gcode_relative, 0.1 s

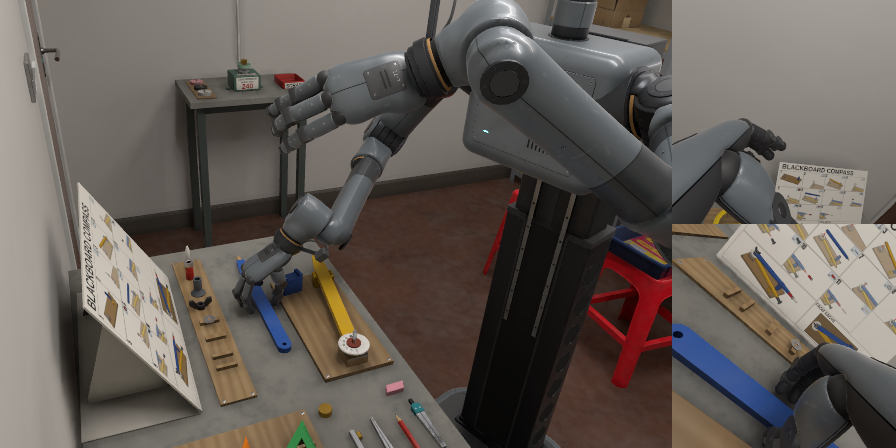R 487 -314 18, -2 -5 -100, 96 -29 0, 38, tips 17 20 124, 26 74 125, 6 74 124, -13 40 67. L 612 1 558, -10 -76 -64, -99 12 2, 96, tips 17 13 122, 29 -106 124, 6 -107 125, -18 -107 121. Camera 1057 527 791, -59 -64 -49, -76 65 6

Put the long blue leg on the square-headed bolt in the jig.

T1 G91 G1 X0.0 Y0.0 Z0.0 A0.0 B0.0 C0.0 S34.2
T1 M100 (thumb) 0.1 3.3 0.5
T1 M100 (index) -0.3 -2.5 0.5
T1 M100 (middle) 0.0 -1.6 0.5
